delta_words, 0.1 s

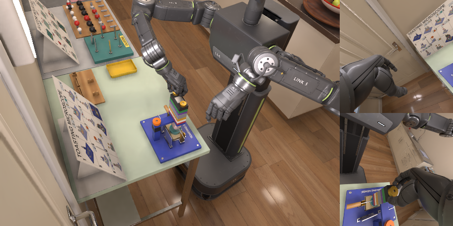R 76 797 788, 0 100 0, 95 0 -30, 30, tips 13 18 105, 20 61 105, 5 60 105, -8 34 55, -18 33 50. L 182 626 529, 0 100 0, 84 0 55, 33, tips 13 -8 105, 12 -70 105, 5 -37 62, -9 -34 56, -18 -33 50. Base. Camera 1046, 5 76 64, 100 -6 0

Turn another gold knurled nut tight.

R down 1 tipaway 0 close 10t500506500i500495500m501497500r500500500l500500499 L right 0 close 1t500500500i500500500m500500500r500500500l501500499 B500500500
